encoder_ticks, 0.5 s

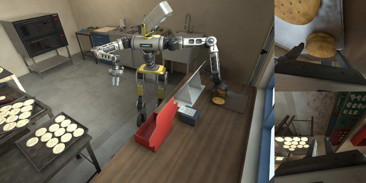R joints 78 54 -85 126 -121 83 -109, 435 -183 200, 42 1 -91, -3 100 -1, 25. L joints 64 101 -118 87 -118 56 -44, 98 691 34, -35 44 -83, -78 -62 0, 105. Torso joints 471. Base. Camera 1366 417 865, -75 -33 -57, -34 94 -9
2941,2662,1085,3481,667,2989,813,25,2772,3194,711,3038,704,2690,1545,105,471,0,0,2048

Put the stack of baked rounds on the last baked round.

2941,2662,1085,3480,667,2989,813,25,2775,3208,696,3009,795,2605,1463,105,471,0,0,2048
